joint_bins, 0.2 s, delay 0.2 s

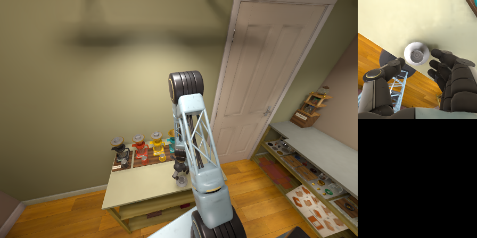R joints 10 38 -3 137 23 4 34, 473 -91 102, 0 0 -100, 36 -93 0, 62, tips 0 -44 176, 30 41 178, 0 42 178, -30 41 178. Torso joints 630. Base. Camera 18 162 999, 73 -38 -58, -46 -89 0

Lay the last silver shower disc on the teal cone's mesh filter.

128 129 128 127 128 128 128 104 128 128 128 128 128 128 128 128 128 128 128 128 128 128 128 128
